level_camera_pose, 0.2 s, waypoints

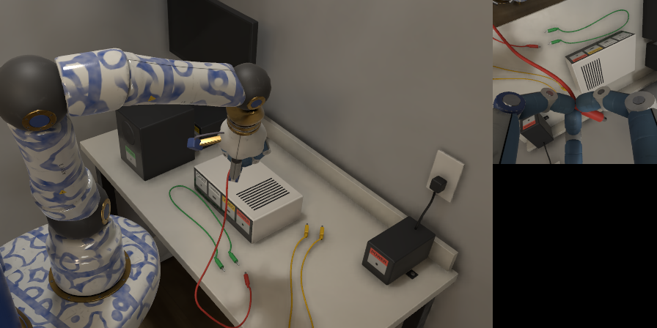R 14 656 848, -3 93 38, 20 -37 91, 4, tips 0 -9 132, 9 5 133, -10 3 133. Base. Camera 1000, 3 61 79, 100 -4 0
R504664462497593538520463591004t500500500i500500500m500500500 B500500500

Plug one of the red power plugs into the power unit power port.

R504662466498591541529461588001t500501500i498499499m501501500
